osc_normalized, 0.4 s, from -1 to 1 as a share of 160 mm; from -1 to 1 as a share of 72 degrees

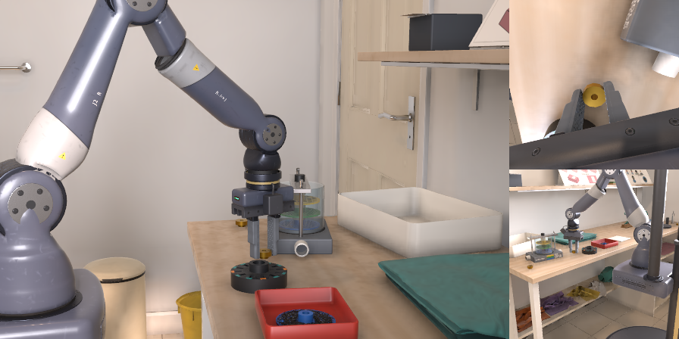R 476 107 29, 1 0 -100, 95 30 1, 28. Camera 162 -1097 391, 24 96 -16, 97 -24 0

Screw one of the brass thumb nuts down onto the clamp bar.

[0.020, 0.015, 0.318, -0.001, 0.001, 0.215, 0.66]
